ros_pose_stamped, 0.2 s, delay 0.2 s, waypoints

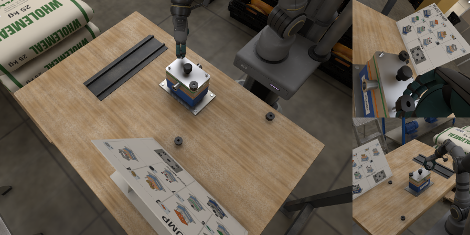R 426 -179 1004, 1 1 -100, 82 57 1, 23, tips 13 20 104, 20 55 105, 5 55 105. Base. Camera 825 200 1603, -30 -32 -90, -70 72 -2
pose: {position: {x: 0.4264, y: -0.1793, z: 1.0042}, orientation: {x: 0.464, y: 0.886, z: 0.005, w: 0.002}}
gripper: {position: 0.0227}
thumb: {thumb_x: 0.0126, thumb_y: 0.0199, thumb_z: 0.1040}
index: {index_x: 0.0200, index_y: 0.0549, index_z: 0.1052}
middle: {middle_x: 0.0055, middle_y: 0.0555, middle_z: 0.1051}
base: {forward: 0.0000, left: 0.0000, turn_left: 0.000}

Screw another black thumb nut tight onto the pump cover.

pose: {position: {x: 0.4271, y: -0.1788, z: 0.9925}, orientation: {x: 0.464, y: 0.886, z: 0.002, w: 0.001}}
gripper: {position: 0.0074}
thumb: {thumb_x: 0.0124, thumb_y: 0.0286, thumb_z: 0.1020}
index: {index_x: 0.0193, index_y: 0.0510, index_z: 0.1034}
middle: {middle_x: 0.0054, middle_y: 0.0506, middle_z: 0.1032}
